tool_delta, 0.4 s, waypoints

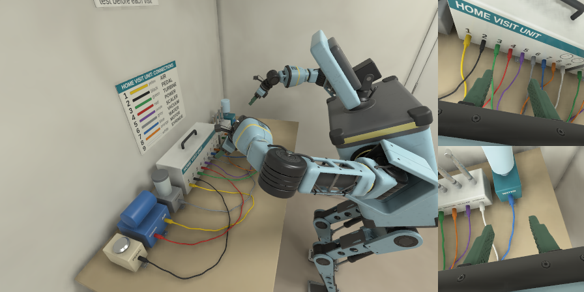R 178 530 1297, -58 78 24, 38 -1 93, 56. L -40 532 750, -53 76 38, 37 -19 91, 56. Base. Camera 729, -5 56 83, 100 9 0

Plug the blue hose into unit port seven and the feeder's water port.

done
